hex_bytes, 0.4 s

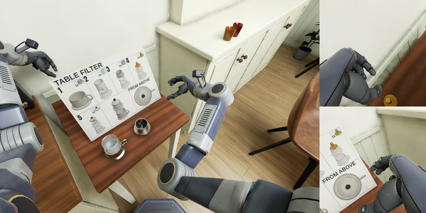R 50 475 475, -80 60 11, 13 0 99, 78, tips 15 0 124, 24 93 125, 6 93 125, -10 40 66, -21 39 60. L -481 426 539, 20 97 10, 23 5 -97, 11, tips 16 -28 123, 16 -65 124, 6 -44 74, -10 -40 66, -21 -39 59. Base. Camera 632, 0 78 62, 100 0 0

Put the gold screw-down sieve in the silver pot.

80080080080080080030A80080080080080080080080080080080080080080080068B83F9FB72C57794BCD6800800800800800800800800800800800800800800800800800800
